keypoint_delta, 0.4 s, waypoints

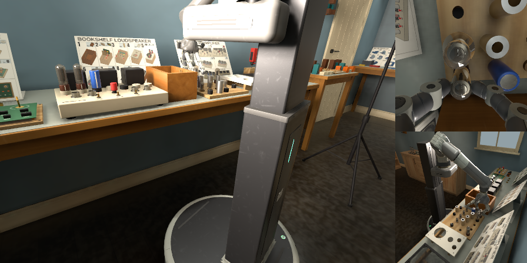R -50 164 1223, -1 100 2, 47 2 -88, 28, tips 0 -27 176, 30 125 157, 0 25 178, -30 125 157. Base. Camera 1086, 1 41 91, 100 -4 0

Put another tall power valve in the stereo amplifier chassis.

R500490500509500484491500516t500521492i500493506m500469486r500493506 B500500501
